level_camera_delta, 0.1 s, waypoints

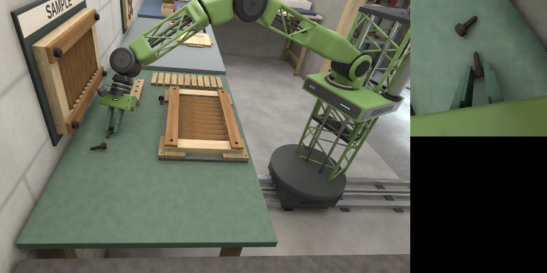R -264 558 719, -14 82 -56, -97 0 24, 20. Base. Camera 564, 6 60 80, 99 -11 0

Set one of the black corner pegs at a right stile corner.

R504473515500500500480 B500500500
